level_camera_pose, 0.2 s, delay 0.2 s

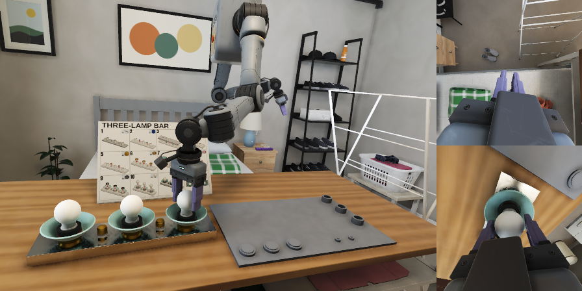R -66 342 645, -1 100 0, 80 1 -60, 64. L 456 176 1644, 46 87 18, 6 17 -98, 14. Base. Camera 446, 2 26 97, 100 -8 0
R484585411499600500580501440064 L614544661546587518506517402014 B500500500

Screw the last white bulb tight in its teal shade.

R484586411500600500597500523064
